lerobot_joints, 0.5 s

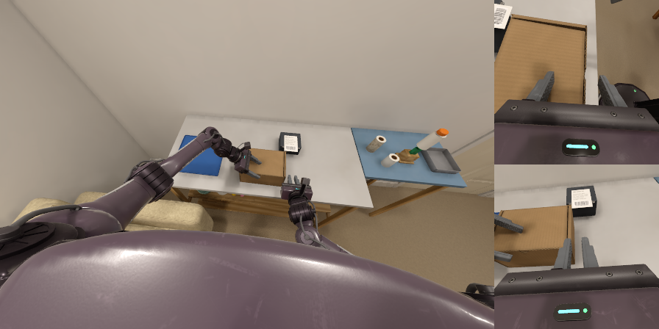R joints -2 37 -58 106 46 -32 27, 472 -144 958, 88 1 -48, 2 -100 1, 16. L joints 42 16 -48 45 -66 4 2, 525 10 910, -4 -76 -65, -100 0 6, 73. Torso joints 909. Base. Camera 122 9 1605, 52 7 -85, 13 -99 0
{"right_j1.pos": -2.1, "right_j2.pos": 37.2, "right_j3.pos": -58.2, "right_j4.pos": 106.3, "right_j5.pos": 46.2, "right_j6.pos": -32.3, "right_j7.pos": 27.2, "right_grip.pos": 15, "left_j1.pos": 41.9, "left_j2.pos": 16.1, "left_j3.pos": -48.2, "left_j4.pos": 44.5, "left_j5.pos": -66.5, "left_j6.pos": 4.3, "left_j7.pos": 2.1, "left_grip.pos": 66, "t1.pos": 909.2, "forward.pos": 0.0, "left.pos": 0.0, "turn_left.pos": 0.0}

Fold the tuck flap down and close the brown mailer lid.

{"right_j1.pos": -2.0, "right_j2.pos": 38.0, "right_j3.pos": -56.4, "right_j4.pos": 105.9, "right_j5.pos": 41.9, "right_j6.pos": -31.3, "right_j7.pos": 33.0, "right_grip.pos": 22, "left_j1.pos": 40.8, "left_j2.pos": 18.2, "left_j3.pos": -46.4, "left_j4.pos": 50.8, "left_j5.pos": -67.5, "left_j6.pos": 1.7, "left_j7.pos": 6.0, "left_grip.pos": 59, "t1.pos": 909.1, "forward.pos": -0.1, "left.pos": 0.0, "turn_left.pos": 0.0}
